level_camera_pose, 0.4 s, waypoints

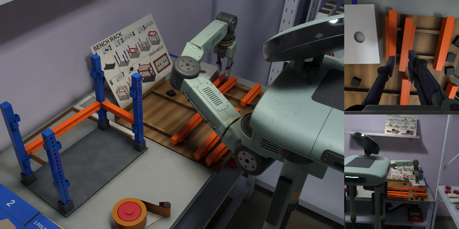R 250 900 1435, 8 99 13, 86 0 -50, 28. Base. Camera 1043, 1 63 78, 100 -2 0
R562725609508599513586500450028 B500500500

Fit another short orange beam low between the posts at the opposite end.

R569728614513598517580500439028
